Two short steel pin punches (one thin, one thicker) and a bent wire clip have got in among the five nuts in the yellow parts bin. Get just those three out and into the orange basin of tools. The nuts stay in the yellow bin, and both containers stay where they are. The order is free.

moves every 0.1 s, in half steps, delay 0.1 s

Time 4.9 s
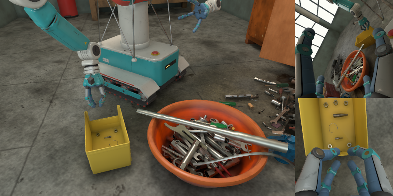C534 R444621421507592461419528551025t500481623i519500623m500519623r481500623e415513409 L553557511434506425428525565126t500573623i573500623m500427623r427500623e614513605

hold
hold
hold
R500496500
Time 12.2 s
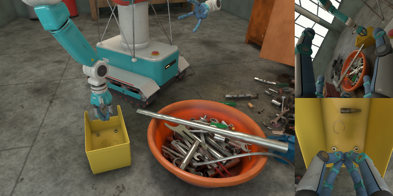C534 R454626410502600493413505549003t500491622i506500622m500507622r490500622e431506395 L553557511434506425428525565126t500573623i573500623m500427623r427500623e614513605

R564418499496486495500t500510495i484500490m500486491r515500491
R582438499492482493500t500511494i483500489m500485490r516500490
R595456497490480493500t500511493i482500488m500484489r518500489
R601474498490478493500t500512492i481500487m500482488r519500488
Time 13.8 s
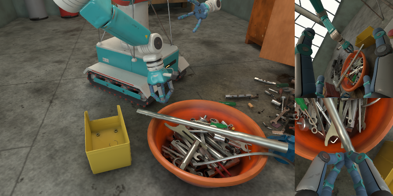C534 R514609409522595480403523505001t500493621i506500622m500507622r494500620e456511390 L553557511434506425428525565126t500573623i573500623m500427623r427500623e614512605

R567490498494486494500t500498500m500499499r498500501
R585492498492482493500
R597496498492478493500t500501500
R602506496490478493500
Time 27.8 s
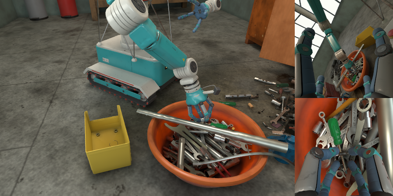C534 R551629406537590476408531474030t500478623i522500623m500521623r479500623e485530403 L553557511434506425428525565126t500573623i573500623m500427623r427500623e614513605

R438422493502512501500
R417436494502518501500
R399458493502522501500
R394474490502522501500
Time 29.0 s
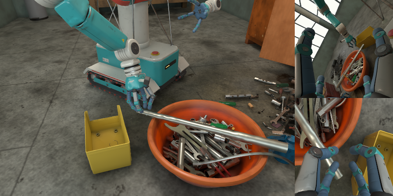C534 R489613401521592467406528519033t500477623i523500623m500523623r477500623e441509392 L553557511434506425428525565126t500573623i573500623m500427623r427500623e614513605

R389508490504524502500
R394520490502522501500
R402540492502520501500
R413560493501518503500
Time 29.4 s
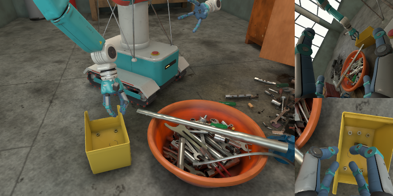C534 R466616398515593466410527535033t500477623i523500623m500523623r477500623e431503395 L553557511434506425428525565126t500573623i573500623m500427623r427500623e614513605

R432580495501514503500
R451590498502510501500
R473584499500506500500
R487570500500504500500
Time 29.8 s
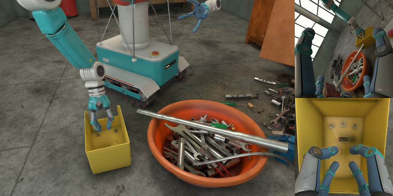C534 R452634398510593466414526544033t500477623i523500623m500523623r477500623e427514401 L553558511434506425428525565126t500573623i573500623m500427623r427500623e614513605

R496552500
R497534501
R500514500
hold
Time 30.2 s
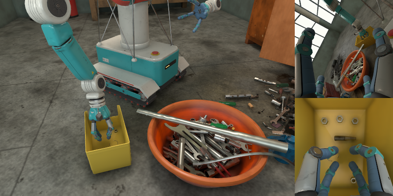C534 R452644397510593465414526545033t500477623i523500623m500523623r477500623e429525406 L553557511434506425428525565126t500573623i573500623m500427623r427500623e614512605

hold
R503502490
R507508479
R512516470500502500500
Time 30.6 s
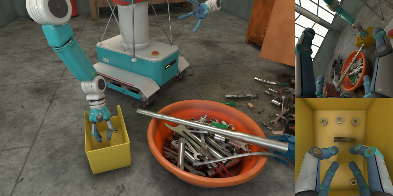C534 R452645396510593465414526545033t500477623i523500623m500523623r477500623e429525406 L553557511434506425428525565126t500573623i573500623m500427623r427500623e614512605

R513520468
R508524473
R506528481
R504526488
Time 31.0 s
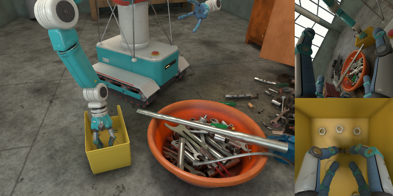C534 R454651389509593465415526545033t500477623i523500623m500523623r477500623e434530408 L553558511434506425428525565126t500573623i573500623m500427623r427500623e614513605

R502522496
R500516500
R498510499
hold
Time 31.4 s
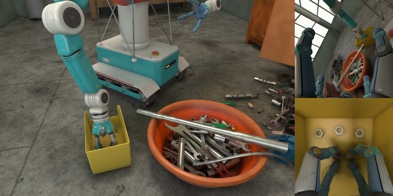C534 R455655389510593465415526545033t500477623i523500623m500523623r477500623e436534410 L553557511434506425428525565126t500573623i573500623m500427623r427500623e614513605

hold
R500498500
hold
Rt500505500i497500500m500496500r504500500
R500500500i496500500m500495500r505500500
R500502500t500505500i496500500
R500502500t500505500i496500500m500495500r505500500
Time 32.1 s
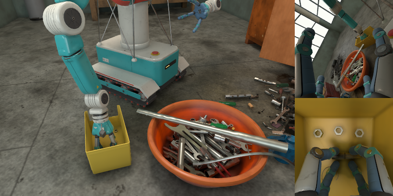C534 R454656389509593465415526545027t500480623i522500623m500520623r480500623e436534411 L553558511434506425428525565126t500573623i573500623m500427623r427500623e614513605

R500502500t500505500i496500500m500496500r504500500
Rt500505500i496500500m500496500r504500500
R500502500t500500499i495500500m500496500r499500500
Rt500499499i495500500m500496500
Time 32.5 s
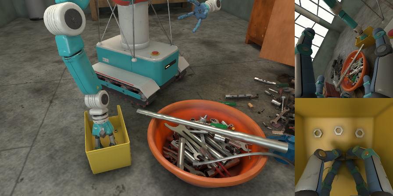C534 R455656389510593465415526545016t500485624i517500623m500515623r485500623e436535411 L553558511434506425428525565126t500573623i573500623m500427623r427500623e614513605

Ri495500500m500501500
Rt500506498i496500497m500496498r505500498
R502502501t500508497i493500496m500494497r508500497
Rm500493497
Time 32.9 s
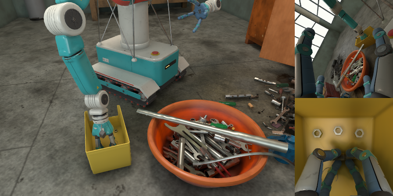C534 R454656388510593465415526545016t500484623i515500624m500513623r484500622e436535411 L553558511434506425428525565126t500573623i573500623m500427623r427500623e614513605

Rt500506498
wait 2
R501486503
R502470501
R499448497t500506497i493500497m499492496r508500496
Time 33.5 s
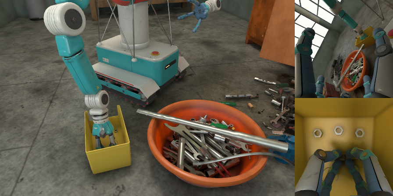C534 R455656389510593465415526545014t500486623i514500622m500513622r485500622e436534410 L553558511434506425428525565126t500573623i573500623m500427623r427500623e614513605

R501430498t500507496i492500496m499490495r510500495
R503410499t500508496i490500495m499489494r511500494
R504398500t500508496i489500494m499488493r513500493
R513394500500498500500t500509496i488500494m499486493r514500493
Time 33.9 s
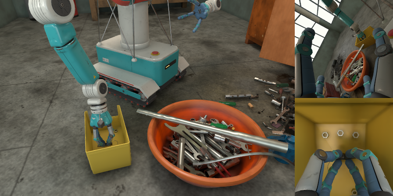C534 R455642389509593465415525545013t500487622i514500622m500513622r485500622e432522403 L553557511434506425428525565126t500573623i573500623m500427623r427500623e614513605

R527398505500494500500t500510495i486500493m500485492
R545406509498490499500t500511494i485500491m500484491r516500491
R562416511498486499500t500512494i484500491m500483490r517500491
R582436513499482497500t500513493i483500490m500482489r518500490
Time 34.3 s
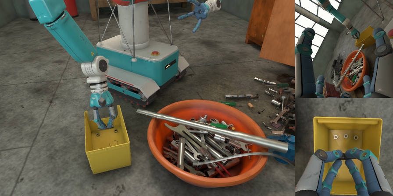C534 R460620390511593465413526542012t500487622i513500622m500513623r486500622e430504395 L553557511434506425428525565126t500573623i573500623m500427623r427500623e614513605

R593454517499480497500i481500489m500481488r519500489
R600474520498478499500t500514492i480500488m500480487r520500487
R605486521496476498500t500515491i479500487m500478486r522500486
R606494519497476496500t500516491i478500486m500477485
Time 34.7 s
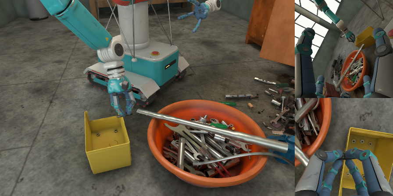C534 R479610393516593466408527529012t500487622i513500622m500513623r486500623e436500392 L553558511434506425428525565126t500573623i573500623m500427623r427500623e614513605

R604496518499476497500t500516490i477500485m500476484r523500485
R604496518498476499500
R605496521496478498500
R605498521496478498500
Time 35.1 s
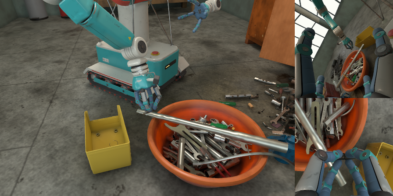C534 R502610397523592468405528511012t500487622i513500622m500513623r486500623e447507390 L553557511434506425428525565126t500573623i573500623m500427623r427500623e614513605

R603498520497476496500
R604500518499476497500
R603504520498478499500
R601514519496478498500
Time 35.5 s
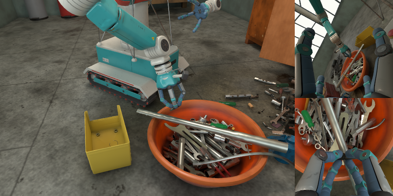C534 R527610402531591472405530493012t500487622i513500622m500513623r486500623e465515391 L553557511434506425428525565126t500573623i573500623m500427623r427500623e614512605

R597528518496478498500
R584548516499482497500
R569562512499486497500
R544566508498490499500
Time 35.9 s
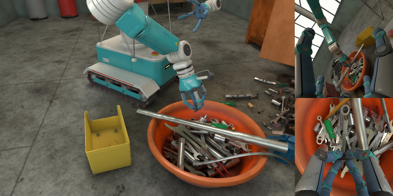C534 R545617405535590475407531479012t500487622i513500622m500513623r486500623e477521395 L553558511434506425428525565126t500573623i573500623m500427623r427500623e614512605

R524560506498494499500
R508546502
R502530501
R500512500500500500500
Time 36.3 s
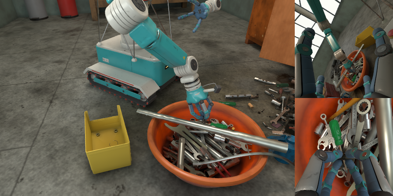C534 R552630406537590476408531474012t500487622i513500622m500513623r486500623e485530403 L553558511434506425428525565126t500573623i573500623m500427623r427500623e614513605

hold
hold
hold
R500500500
R500504500
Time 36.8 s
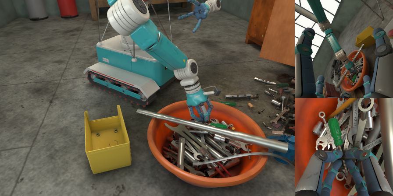C534 R552632406537590476408531474012t500487622i513500622m500513623r486500623e485531404 L553558511434506425428525565126t500573623i573500623m500427623r427500623e614512605

R497508501
R497506501
R500496500
hold
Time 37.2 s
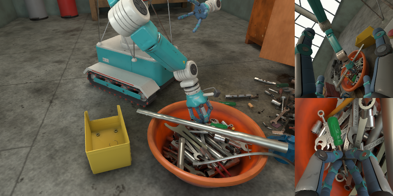C534 R552634406537590476408531474011t500488622i513500622m500513623r486500623e486532405 L553557511434506425428525565126t500573623i573500623m500427623r427500623e614512605

hold
hold
hold
hold
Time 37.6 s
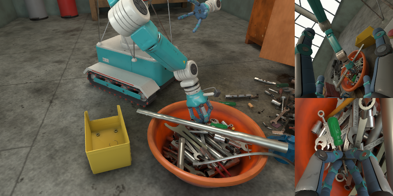C534 R552633406537590476408531474011t500488622i513500622m500513623r486500623e486532405 L553558511434506425428525565126t500573623i573500623m500427623r427500623e614513605

hold
Rt500515491i479500486m500478485r522500485
Rt500507496i488500493m500487492r513500492
Rt500497500i501500499m500500499r501500499
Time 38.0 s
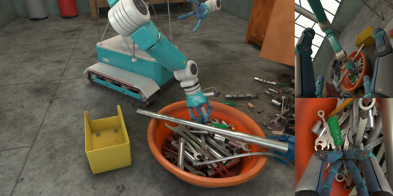C534 R552633406537590476408531474011t500488622i513500622m500513623r486500623e486532405 L553557511434506425428525565126t500573623i573500623m500427623r427500623e614513605

Rt500492501i507500501m500507501r494500501
Rt500492501i508500501m500509501r493500501
Rt500493501i508500502r493500501
Rt500498500i503500500m500504500r497500500
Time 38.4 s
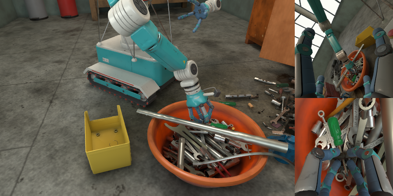C534 R552633406537590476408531474027t500479623i520500623m500520623r480500623e486532405 L553558511434506425428525565126t500573623i573500623m500427623r427500623e614513605

Ri501500500m500501500
Rt500501500
hold
hold
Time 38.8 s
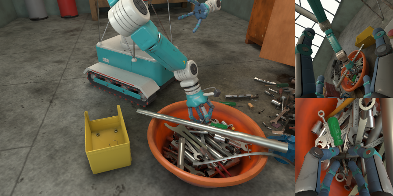C534 R552633406537590476408531474028t500479623i521500623m500521623r479500623e486532405 L553558511434506425428525565126t500573623i573500623m500427623r427500623e614513605

hold
hold
hold
hold
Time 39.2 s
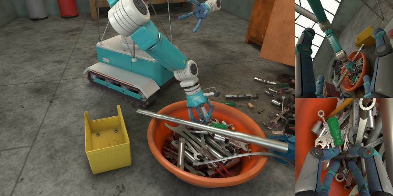C534 R552633406537590476408531474028t500479623i521500623m500521623r479500623e486532405 L553558511434506425428525565126t500573623i573500623m500427623r427500623e614513605

hold
hold
R497480501t500501499i498500499m500498499r502500499
R493460501t500506497i491500496m500491496r509500496
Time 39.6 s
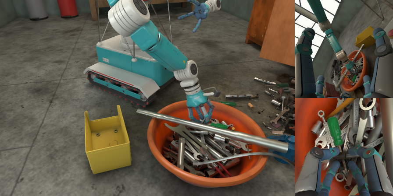C534 R552633406537590476408531474028t500479623i521500623m500521623r479500623e486532405 L553558511434506425428525565126t500573623i573500623m500427623r427500623e614513605

R480438498500502500500t500502499i496500499m500496499r504500499
R463428501500504500500t500507497i489500495m500489495r511500495
R438430501500506500500t500511495i484500492m500484492r516500492
R417444503502510501500t500513494i483500490m500483490r517500490
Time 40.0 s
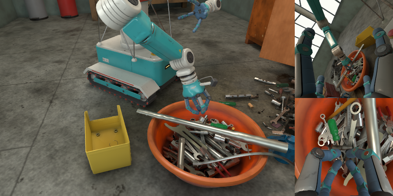C534 R544619406536590475408531477009t500487619i510500618m500510618r490500618e476522396 L553558511434506425428525565126t500573623i573500623m500427623r427500623e614513605

R403462502502512501500t500494504i509500505m500509505r490500505
R399476502500512500500m500512506
R394488502500512500500i512500506r488500506
R394494502502512501500
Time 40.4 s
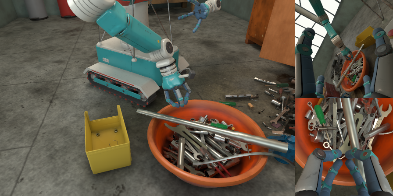C534 R525613407534590473406530484018t500483623i515500622m500515622r485500622e464517392 L553558511434506425428525565126t500573623i573500623m500427623r427500623e614513605

R394498502502512501500
R394498502502512501500
R394498502500512500500
R396498503500512500500
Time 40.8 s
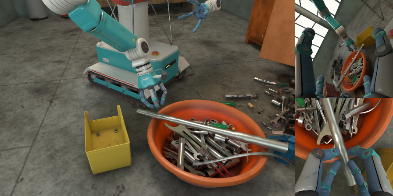C534 R502613407531591471405530493024t500481623i518500623m500519623r481500623e448513392 L553557511434506425428525565126t500573623i573500623m500427623r427500623e614513605

R394500502501512503500
R394498502501512503500
R393500501500512500500
R394504502500512500500
